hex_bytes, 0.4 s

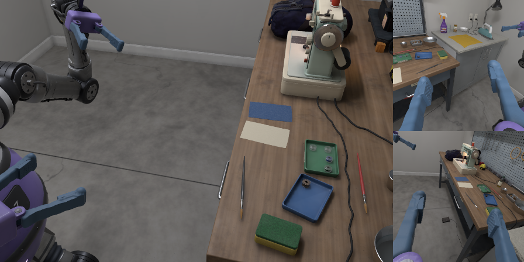R -224 417 388, 54 22 81, 82 7 -57, 100. L -241 417 854, 59 22 -78, -69 -36 -63, 90. Camera 874, 0 64 77, 100 0 0

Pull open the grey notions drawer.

80080080080080080000064F5499EF7CB67AB233A0
